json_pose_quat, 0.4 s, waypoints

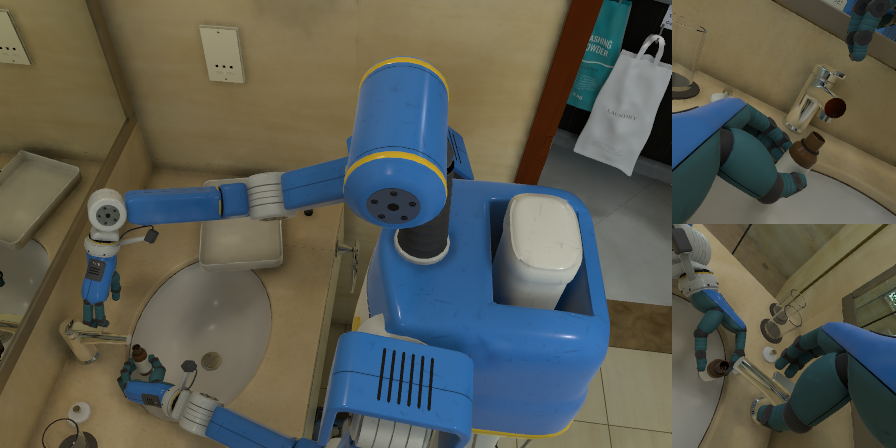R 660 -57 161, 10 -1 -100, 13 99 0, 47, tips 15 16 124, 24 78 125, 6 78 125. L 610 -10 22, 42 -83 -37, -89 -45 -1, 24, tips 15 -26 124, 21 -64 125, 4 -65 125. Base. Camera 106 561 1274, 8 -63 -78, -99 -12 0
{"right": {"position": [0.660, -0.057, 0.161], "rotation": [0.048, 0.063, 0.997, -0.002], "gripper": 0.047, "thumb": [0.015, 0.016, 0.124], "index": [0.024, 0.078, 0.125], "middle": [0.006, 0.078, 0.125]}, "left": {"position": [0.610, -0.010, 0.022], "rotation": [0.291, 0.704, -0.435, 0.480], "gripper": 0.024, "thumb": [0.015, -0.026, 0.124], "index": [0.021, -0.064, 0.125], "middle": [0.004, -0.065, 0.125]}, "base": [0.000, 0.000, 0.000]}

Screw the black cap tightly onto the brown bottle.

{"right": {"position": [0.560, -0.181, 0.156], "rotation": [0.030, 0.288, 0.957, 0.000]}, "left": {"position": [0.571, -0.022, 0.032], "rotation": [0.314, 0.686, -0.453, 0.476], "gripper": 0.009, "thumb": [0.018, -0.053, 0.115], "index": [0.020, -0.045, 0.118], "middle": [0.005, -0.054, 0.121]}}
